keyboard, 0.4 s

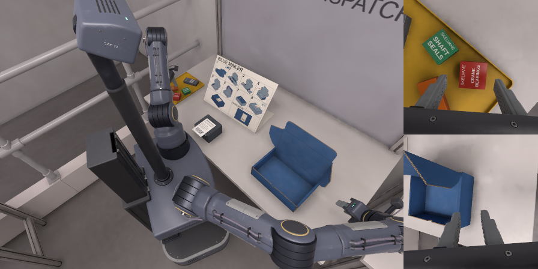R 439 832 254, -8 81 57, 68 47 -56, 30. L -272 950 1090, 25 97 -6, -24 0 -97, 71. Base. Camera 1831, -7 80 59, 100 9 0

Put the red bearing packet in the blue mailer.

L> a3 f42 s4 x3
